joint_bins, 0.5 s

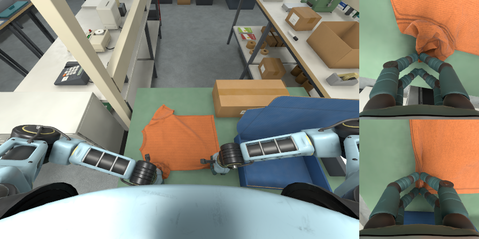R joints 63 53 -122 127 -141 63 -87, 238 -176 24, 0 1 -100, 100 0 0, 0, tips 19 -5 132, 19 8 133, -19 8 133, -19 -7 133. L joints 51 41 -117 131 -149 77 30, 177 112 33, 0 0 -100, 24 -97 0, 0, tips 19 7 132, 19 -8 131, -19 -6 131, -19 4 131. Torso joints 811. Base. Head 0 60. Camera 119 0 694, 50 0 -87, 0 -100 0

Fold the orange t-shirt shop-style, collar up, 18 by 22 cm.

130 130 128 131 129 130 127 1 128 128 128 128 128 128 128 128 128 128 128 128 114 129 125 134 110 136 154 1 128 128 128 128 128 128 128 128 128 128 128 128 128 128 128 128 128 128
